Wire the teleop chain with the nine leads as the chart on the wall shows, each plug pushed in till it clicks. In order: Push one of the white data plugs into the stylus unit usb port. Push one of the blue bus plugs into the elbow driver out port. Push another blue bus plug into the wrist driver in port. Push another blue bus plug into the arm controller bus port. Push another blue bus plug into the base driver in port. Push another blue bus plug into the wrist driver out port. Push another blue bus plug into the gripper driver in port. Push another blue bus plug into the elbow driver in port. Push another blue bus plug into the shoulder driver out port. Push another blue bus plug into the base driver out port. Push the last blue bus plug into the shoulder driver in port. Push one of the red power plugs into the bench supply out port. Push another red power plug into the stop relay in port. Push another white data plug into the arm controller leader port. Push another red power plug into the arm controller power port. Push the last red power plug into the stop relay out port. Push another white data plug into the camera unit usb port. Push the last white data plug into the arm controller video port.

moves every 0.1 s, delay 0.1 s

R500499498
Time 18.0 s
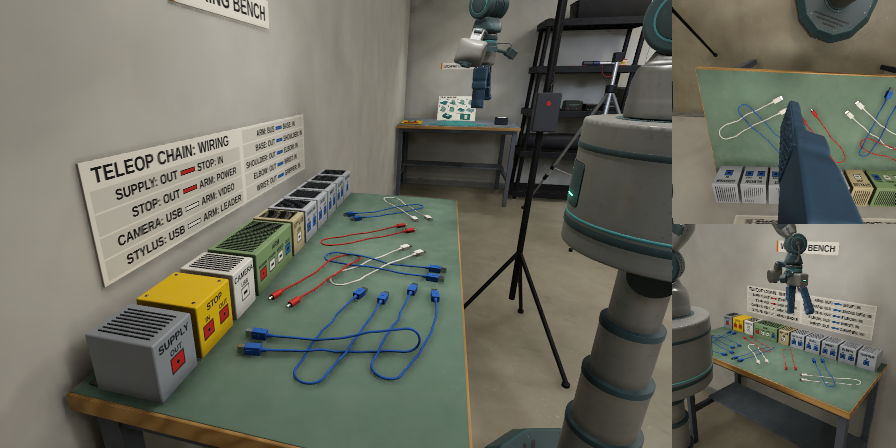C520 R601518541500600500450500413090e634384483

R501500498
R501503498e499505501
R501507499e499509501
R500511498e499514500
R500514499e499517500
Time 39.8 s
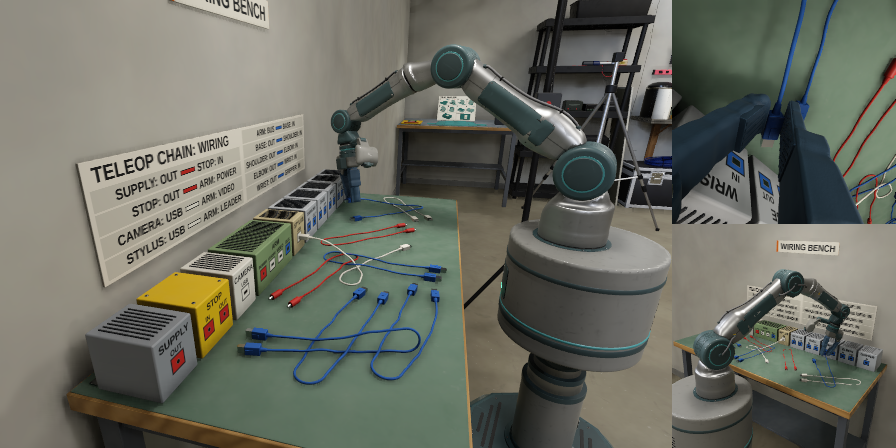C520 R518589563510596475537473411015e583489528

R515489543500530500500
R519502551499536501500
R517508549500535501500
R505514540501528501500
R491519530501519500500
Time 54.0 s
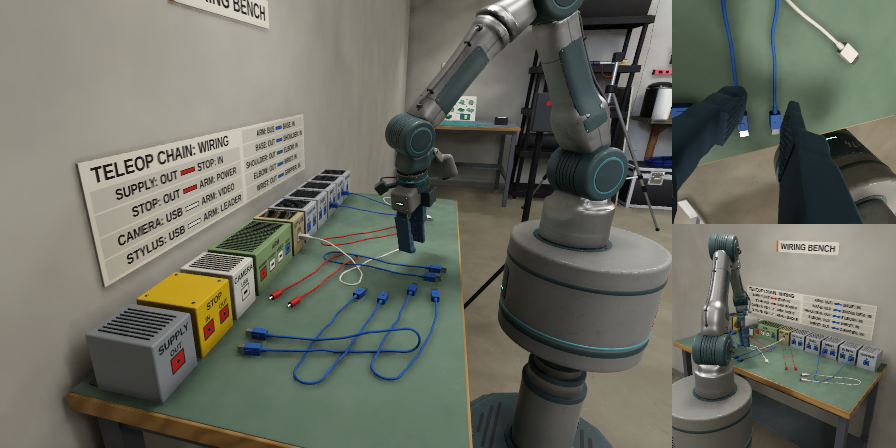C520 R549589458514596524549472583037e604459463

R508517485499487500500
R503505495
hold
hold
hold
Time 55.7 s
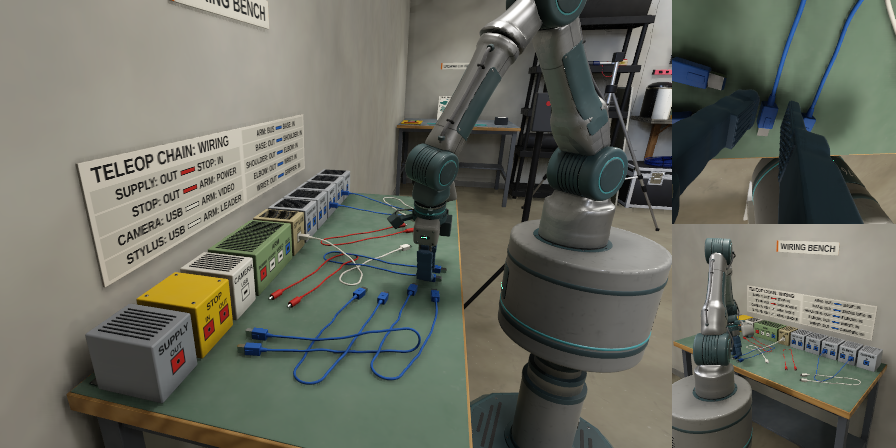C520 R552603452510596525532473591024e598463458

R501506500500500500496
R501504500
R501503499
R501502499
R501502499
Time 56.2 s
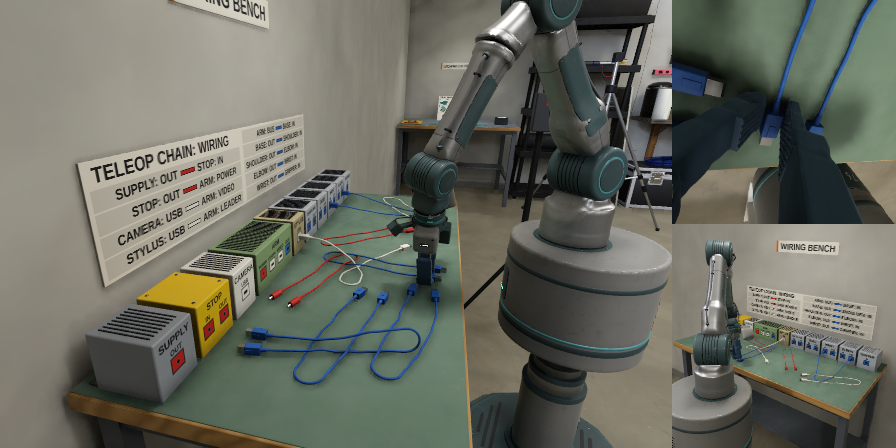C520 R552605452510596525532473591019e596465457

R501502500
R501502500500500500482
hold
R501501501
hold
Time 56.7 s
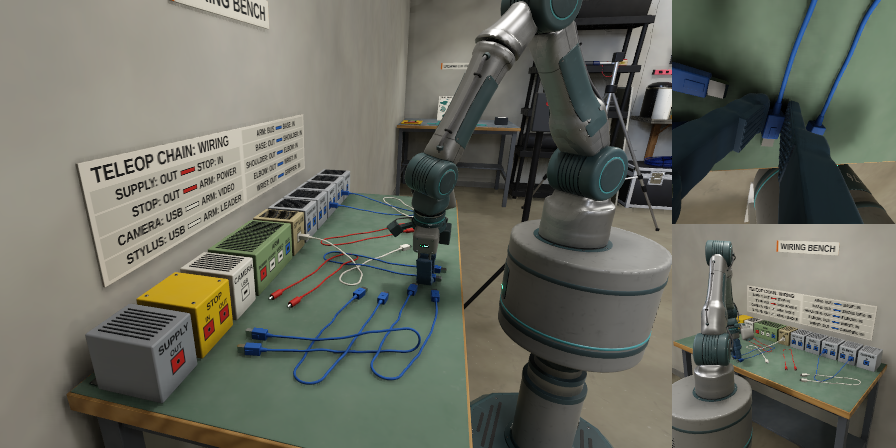C520 R551606452509596525533473591016e596465457

hold
hold
R515483496500502500500
R528466491500506500500
R534460489500516500500
R530467491500527499500
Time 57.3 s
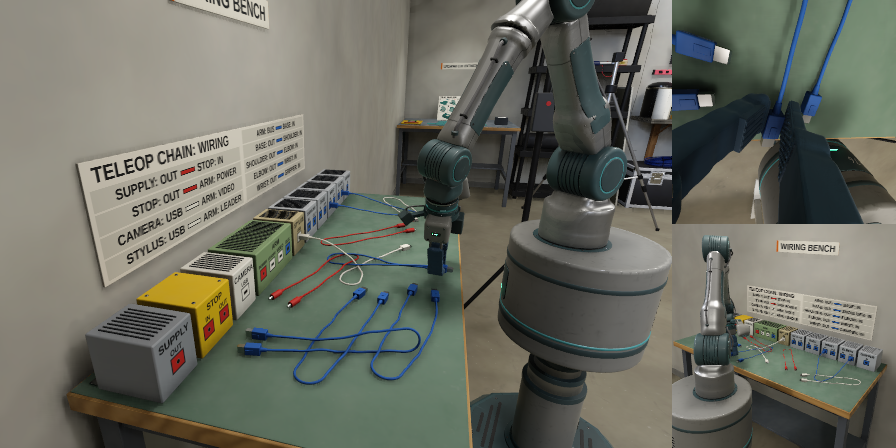C520 R559597449510596525539473588016e603460458

R522478494500535499500
R515487496499537499500
R510494498499538499500
R507497499499537499500
R502498501499537499500
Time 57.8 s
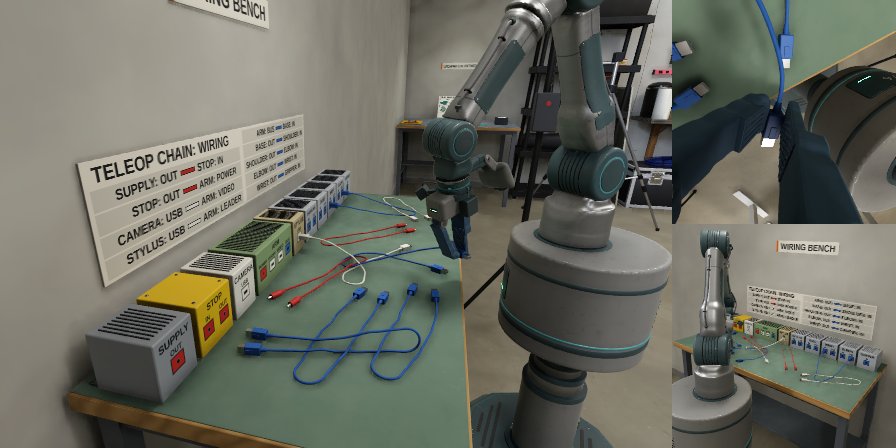C520 R568588446525596511587473541016e611456464

R497499502499537500500
R491499502499537500500
R485499503500537500500
R478499505500537500500
R472500506500536500500
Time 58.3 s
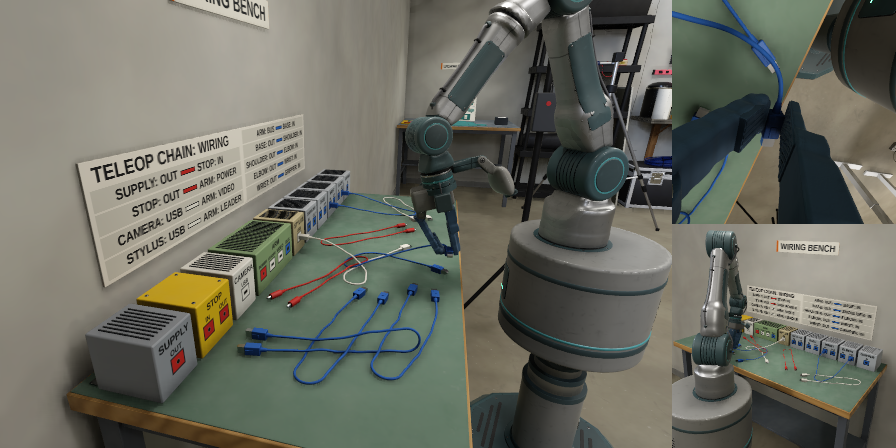C520 R561588448526596492593472474016e607457469

R465500507500536501500
R459499508500537501500
R452499509500537501500
R447499510500536501500
R442500511500536502500
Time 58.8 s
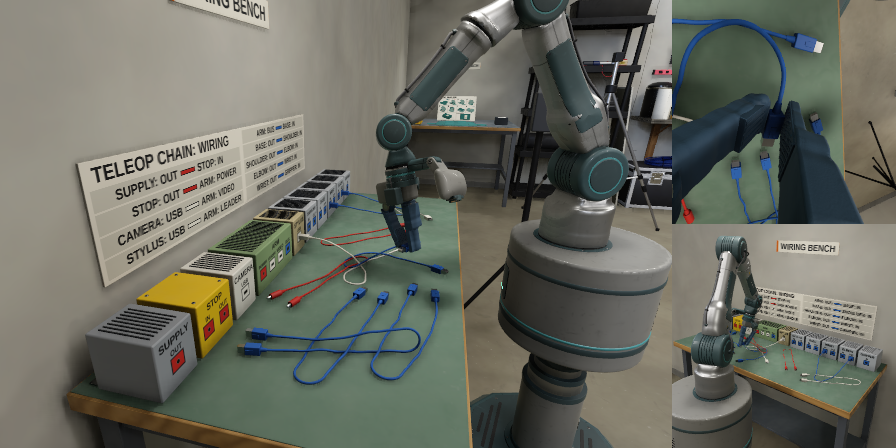C520 R537589453516596478555472421016e596462474

R439500512500536502500
R438499513500536502500
R438499513500535502500
R441501513501532502500
R445504512501528502500
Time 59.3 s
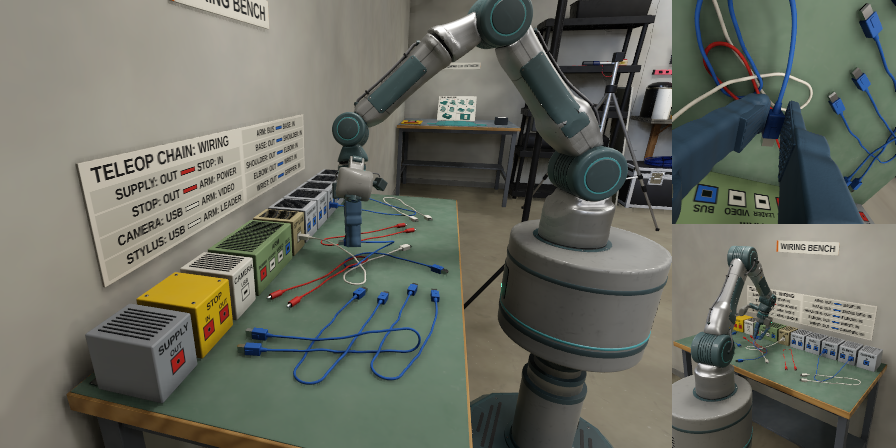C520 R507589459500596473500473404016e585469478

R453508510500520502500
R462512509500512502500
R471514508501506502500
R478514506
R488508503500500501500
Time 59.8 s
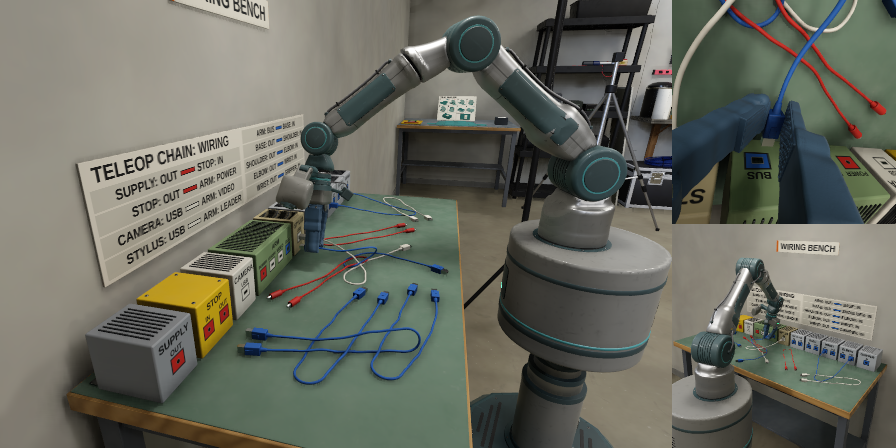C520 R484597465492596475474473407016e571484481

R497502501
hold
hold
hold
hold
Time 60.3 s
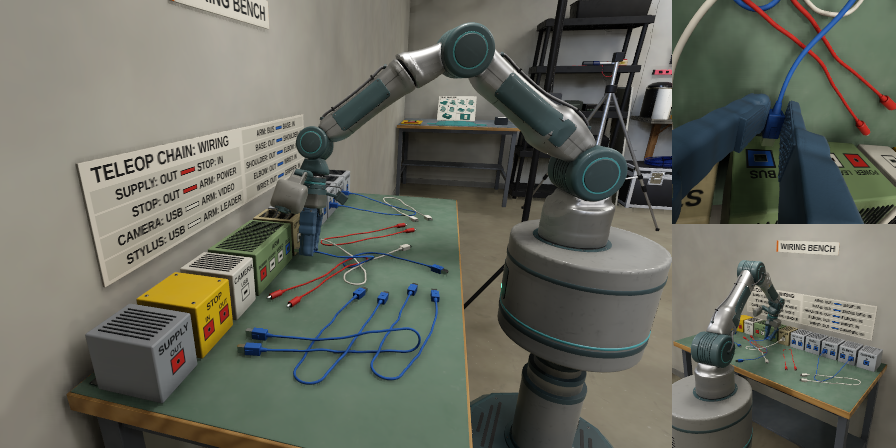C520 R483598465492596474474473407016e570485481

R500499501
R498498502
R496498502
R496499502
R496499503
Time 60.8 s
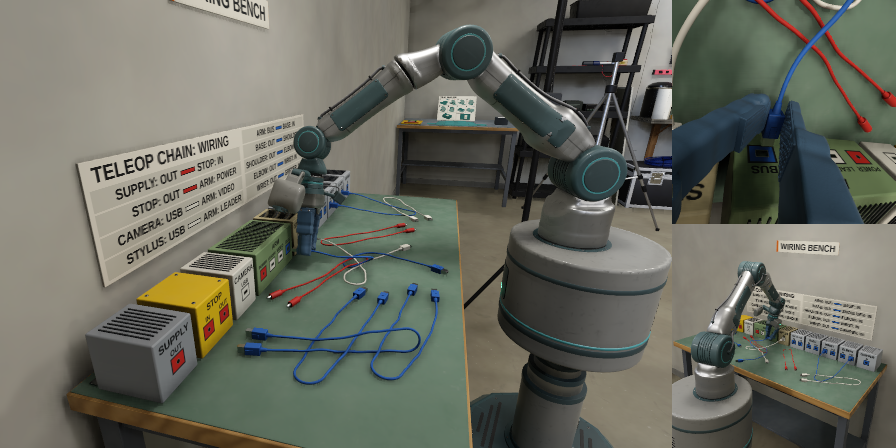C520 R481598466492596474474473407016e569486481

R496498503
R496498502
R496498502
R496498502
R496499502
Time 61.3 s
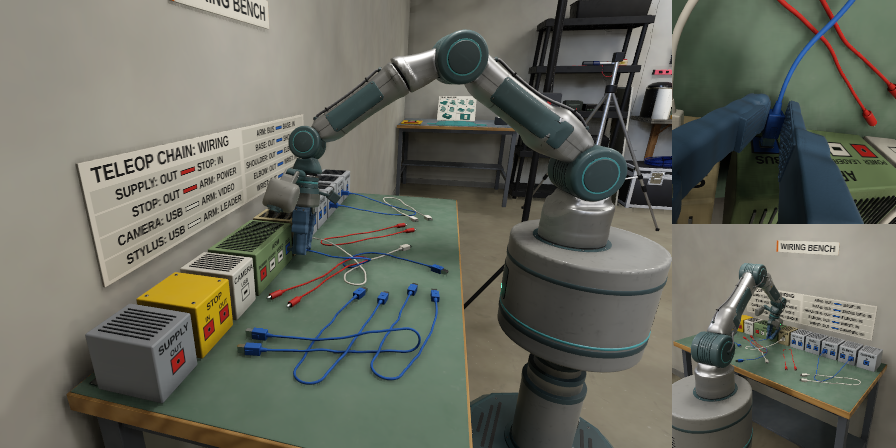C520 R478598467492596474474473407015e567488482

R495498502
R495499502
R494499502
R494499502
R494499502
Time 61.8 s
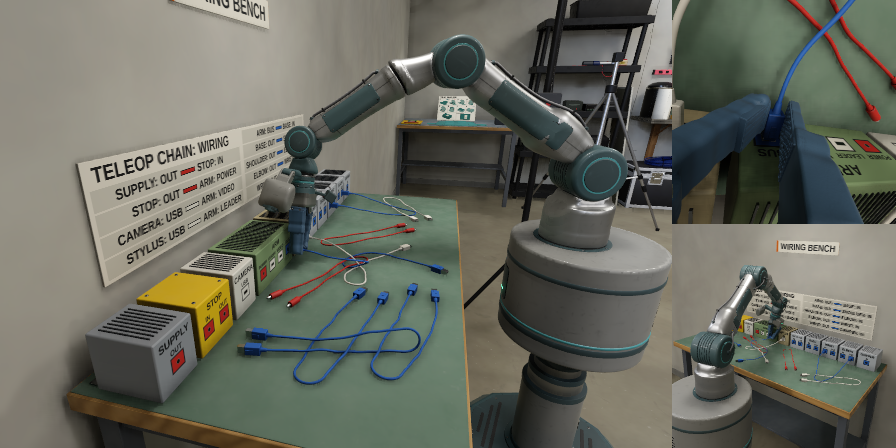C520 R476597467492596474474473407015e565490482

hold
hold
hold
R500499501
R501499500500500501515
R501499500500500501507
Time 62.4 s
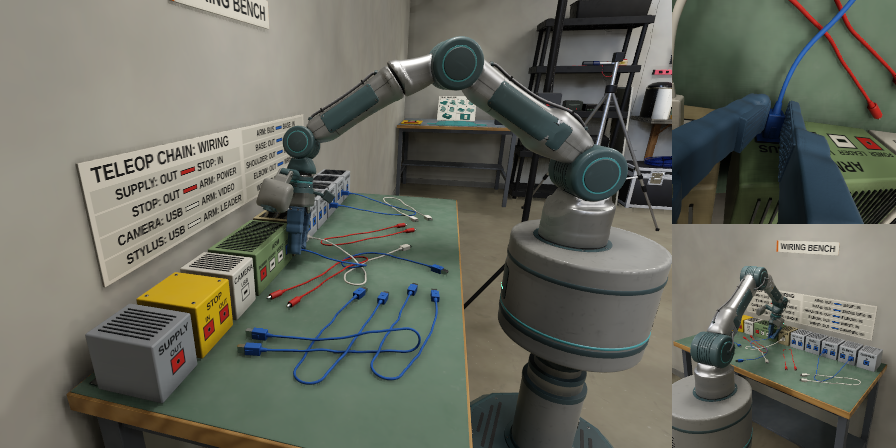C520 R476598468492596474474473407015e565491482

hold
hold
hold
hold
hold
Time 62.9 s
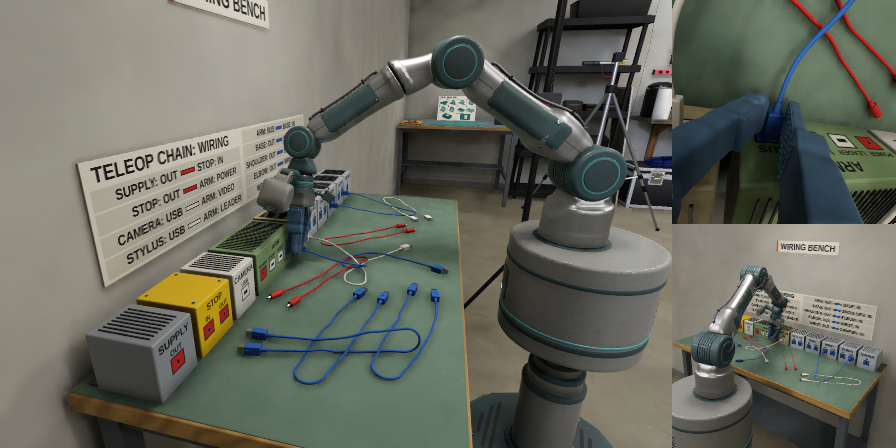C520 R475598467491596474474473407022e566490482

R502498501
R503495501
R505480500
R510465498500497500500
R522464496500485500500
R534474496500474500503
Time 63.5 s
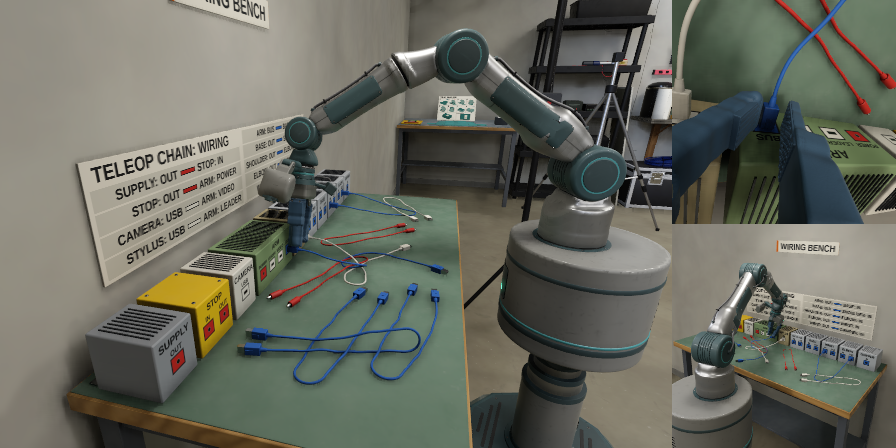C520 R478588467492596474478473406022e571483482

R540487497500467499500
R542496498500464499505
R542502498500463499500
R543502499500462499500
R543501499500462499500
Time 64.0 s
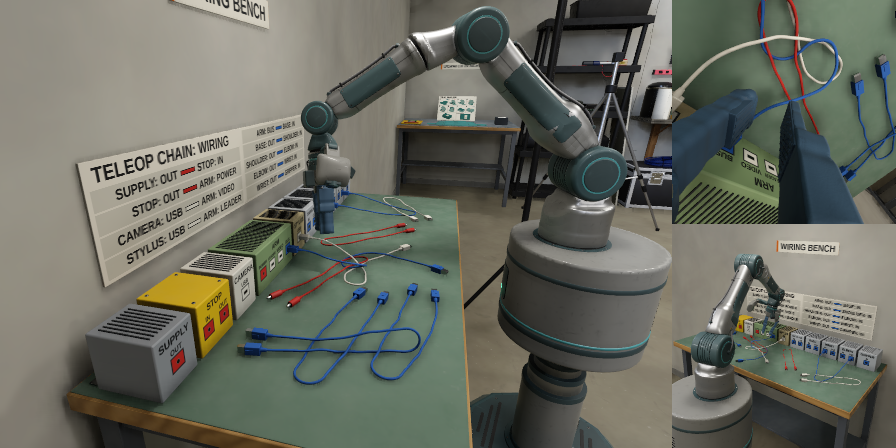C520 R499584465509596475538474411027e578475480

R542502499500463499504
R542502499501463499500
R542502500501463499500
R542502500501463498500
R541502500500463498503
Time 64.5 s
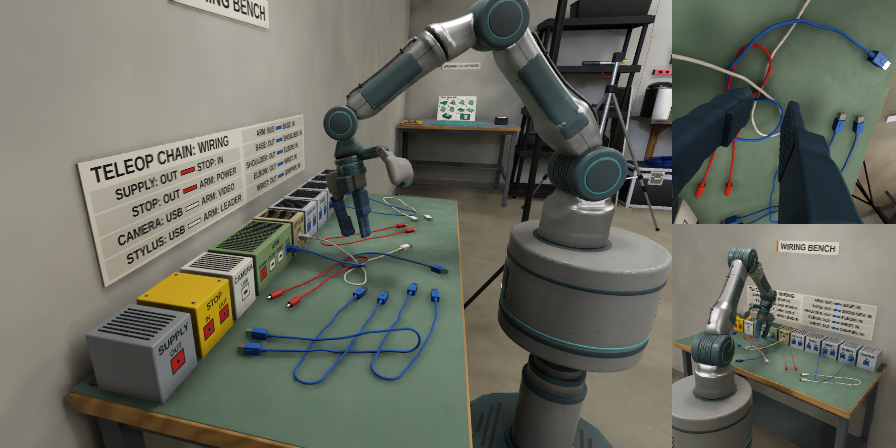C520 R521586464523597487586474456031e586469476

R541502500500463499500
R541501501501463500500
R540501501501463500500
R540501500501464499504
R540503500501464499500
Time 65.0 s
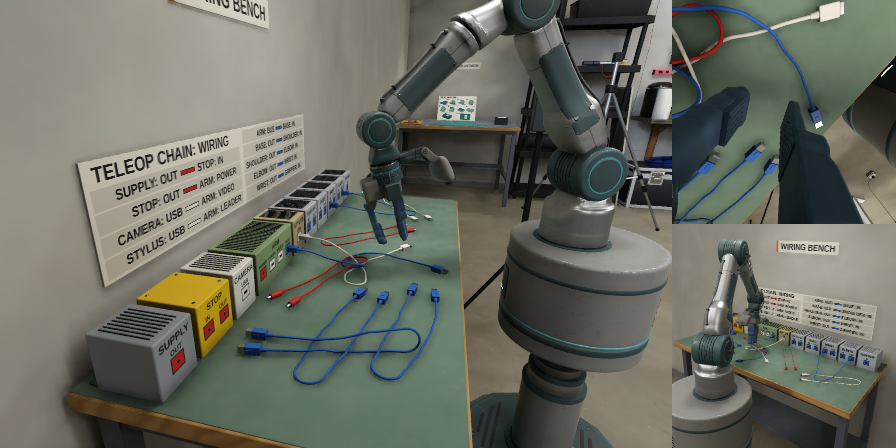C520 R542587464526596505594474522038e598461471

R538505500501465499500
R533514500500469500500
R526521500500475500500
R516516500500486499500
R506505500
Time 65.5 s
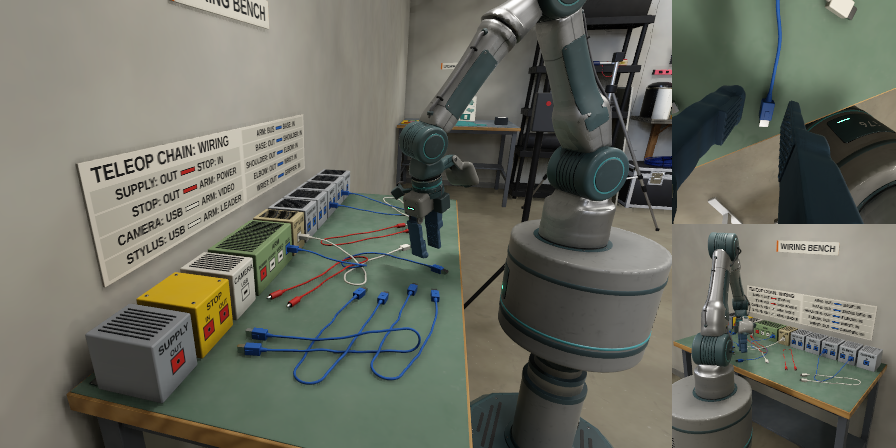C520 R558593464519596518570473567038e605458468

hold
hold
R503509499500502501485
R504519498
R503519498501501500500
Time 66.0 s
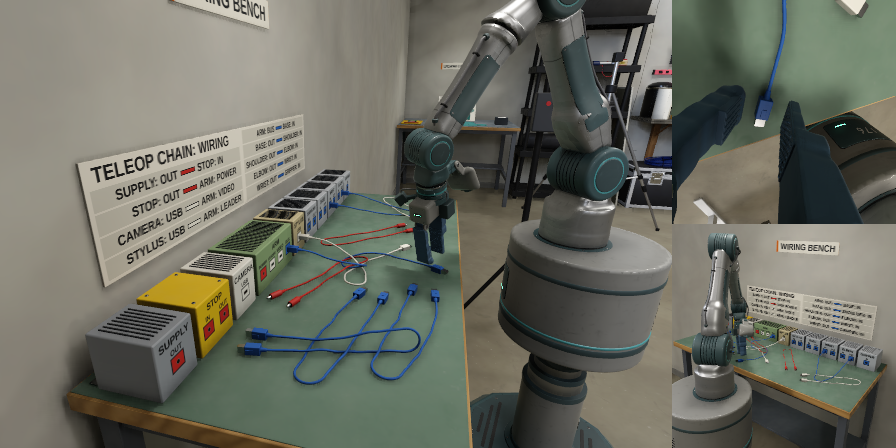C520 R560598463519596519568473568034e602460466

R502513499
R501509500
R501506501499500500496
R501504500
R500503500
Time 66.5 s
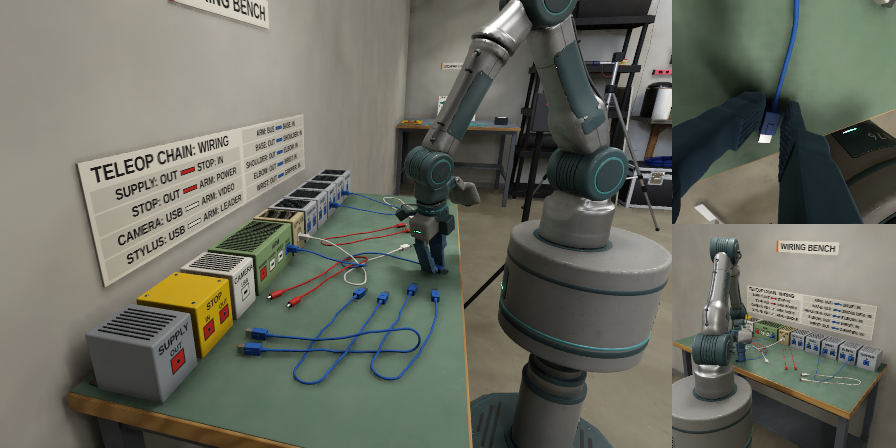C520 R560604463520596519568472568019e598462465

R500503499
R500502499
R501502500
R501501500500500500482
hold
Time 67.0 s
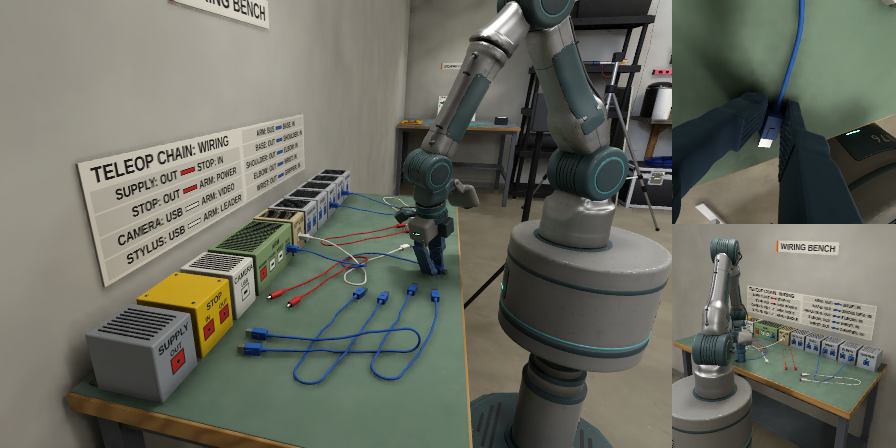C520 R560605462519596519568473568018e597463465

hold
hold
hold
hold
R502482501
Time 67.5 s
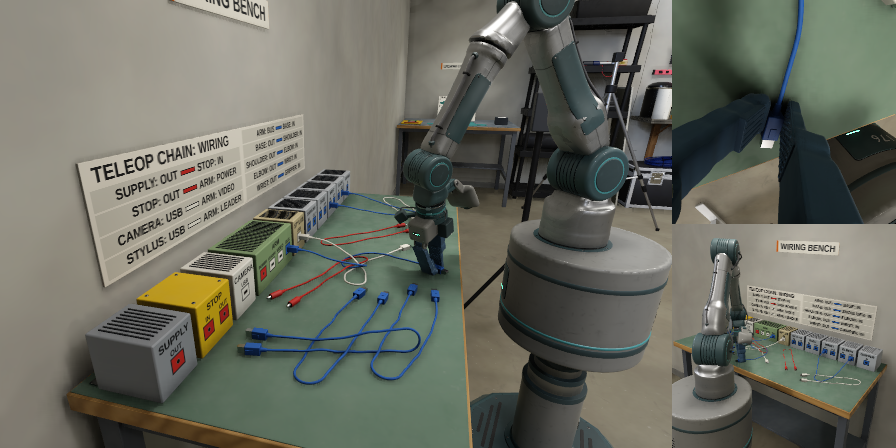C520 R560605462520596519568473568016e596463465

R501464502500502500500
R497455509500511500500
R490459518500520500500
R483472527500529500500
R480485532500536499500
